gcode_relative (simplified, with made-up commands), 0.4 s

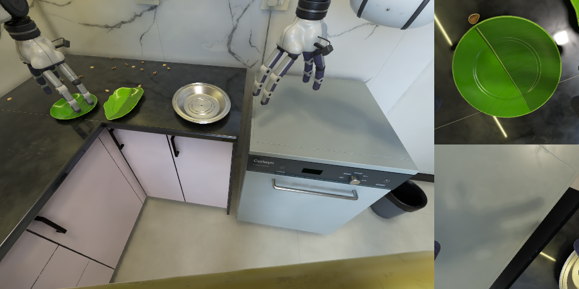R 772 -329 1012, 0 0 -100, -31 95 0, 202, tips 29 -117 235, 29 117 235, -29 116 235, -29 -116 235. L 922 574 932, 0 0 -100, -63 -78 0, 200, tips 29 113 235, 29 -113 234, -29 -113 234, -29 113 234. Camera 148 -7 1427, 66 -6 -75, -9 -100 0

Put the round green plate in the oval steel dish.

T1 G91 G1 X0.1 Y0.5 Z0.0
T2 G91 G1 X-1.7 Y0.5 Z-32.9 A0.1 B0.1 C0.0 S200.0
